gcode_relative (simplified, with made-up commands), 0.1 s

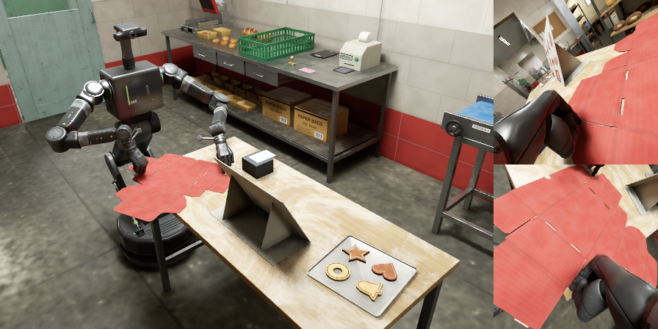R 366 -195 834, -30 -18 -94, 82 46 -35, 0, tips 21 44 80, 17 47 124, 6 43 74, -10 40 67, -22 39 60. L 644 134 831, 28 -12 -95, -88 37 -30, 0, tips 21 -44 81, 17 -51 125, 6 -44 75, -10 -40 66, -22 -39 60. Base. Camera 2104 -836 1879, -69 53 -50, 62 78 -4

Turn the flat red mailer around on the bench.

T1 G91 G1 X-1.0 Y-1.1 Z0.0
T2 G91 G1 X-12.2 Y7.6 Z0.0 A0.6 B0.9 C0.0 S0.0
